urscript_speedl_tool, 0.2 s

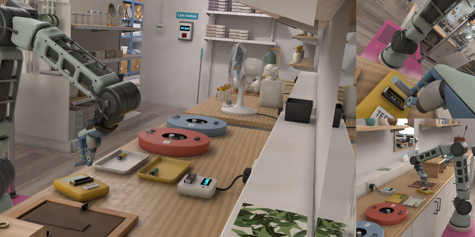R -216 373 1087, 0 100 1, -73 -1 68, 1, tips 15 30 105, 13 51 106, 6 38 53, -9 36 47, -18 35 42. Camera 1321, 2 21 98, 100 -8 0

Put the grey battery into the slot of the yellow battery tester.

speedl(in_tool([0.006, 0.000, 0.004, 0.00, -0.01, -0.03]), a=5)
rq_move(255)
set_thumb([0.000, 0.000, 0.000])
set_index([0.000, 0.000, 0.000])
set_middle([0.000, 0.000, 0.000])
set_ring([0.000, 0.000, 0.000])
set_little([0.000, 0.000, 0.000])
